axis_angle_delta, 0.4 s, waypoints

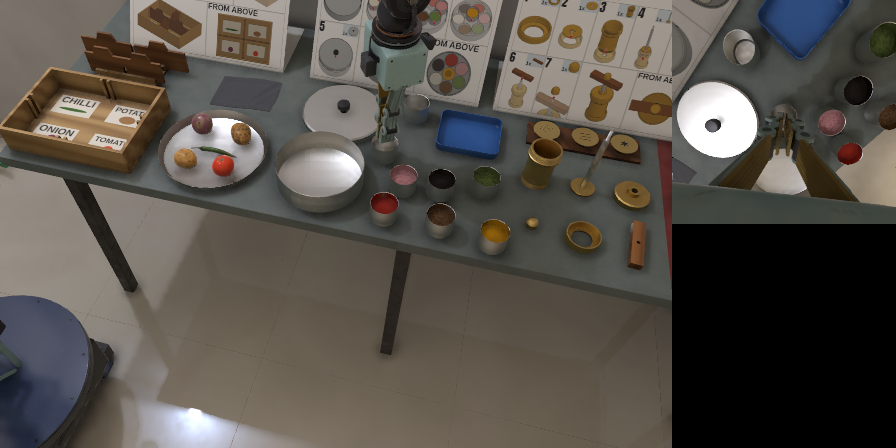R 890 545 77, 0 0 -100, 53 -85 0, 4. Base. Camera 997 -366 955, -14 59 -80, 97 24 1

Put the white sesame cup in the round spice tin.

position: 0.0 0.0 -2.2; gripper: 3.3
base: 0.0 0.1 0.0
